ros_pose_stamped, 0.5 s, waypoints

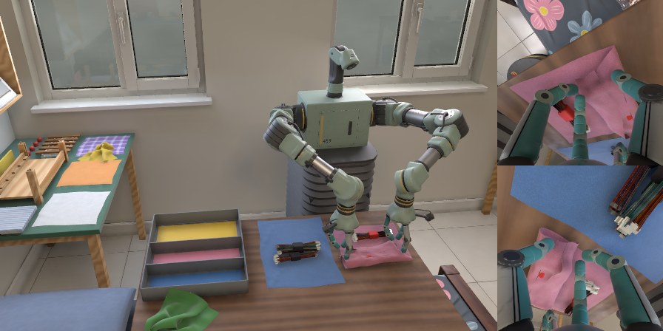R 545 -105 45, -3 0 -100, -100 -2 3, 34, tips 0 -52 147, 10 6 146, -10 6 147. L 529 99 45, -4 0 -100, 100 2 -4, 40, tips 0 60 147, 11 -6 147, -10 -6 147. Base. Camera 1656 -543 973, -88 10 -47, 12 99 -2
right_pose: {position: {x: 0.5454, y: -0.1053, z: 0.0450}, orientation: {x: 0.714, y: -0.700, z: -0.012, w: 0.011}}
right_gripper: {position: 0.0343}
right_thumb: {thumb_x: 0.0000, thumb_y: -0.0519, thumb_z: 0.1466}
right_index: {index_x: 0.0103, index_y: 0.0057, index_z: 0.1464}
right_middle: {middle_x: -0.0102, middle_y: 0.0058, middle_z: 0.1468}
left_pose: {position: {x: 0.5294, y: 0.0988, z: 0.0451}, orientation: {x: -0.701, y: -0.713, z: 0.015, w: 0.015}}
left_gripper: {position: 0.0399}
left_thumb: {thumb_x: 0.0000, thumb_y: 0.0599, thumb_z: 0.1468}
left_index: {index_x: 0.0105, index_y: -0.0057, index_z: 0.1467}
left_middle: {middle_x: -0.0103, middle_y: -0.0061, middle_z: 0.1469}
base: {forward: 0.0000, left: 0.0000, turn_left: 0.000}

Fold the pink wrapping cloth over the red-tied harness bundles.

right_pose: {position: {x: 0.5429, y: -0.1018, z: 0.0177}, orientation: {x: 0.695, y: -0.719, z: -0.013, w: 0.012}}
right_gripper: {position: 0.0340}
right_thumb: {thumb_x: 0.0000, thumb_y: -0.0521, thumb_z: 0.1466}
right_index: {index_x: 0.0100, index_y: 0.0055, index_z: 0.1463}
right_middle: {middle_x: -0.0099, middle_y: 0.0056, middle_z: 0.1467}
left_pose: {position: {x: 0.5227, y: 0.0987, z: 0.0201}, orientation: {x: -0.701, y: -0.713, z: 0.015, w: 0.015}}
left_gripper: {position: 0.0398}
left_thumb: {thumb_x: 0.0000, thumb_y: 0.0593, thumb_z: 0.1460}
left_index: {index_x: 0.0103, index_y: -0.0055, index_z: 0.1466}
left_middle: {middle_x: -0.0106, middle_y: -0.0056, middle_z: 0.1466}
base: {forward: -0.0001, left: -0.0001, turn_left: 0.000}
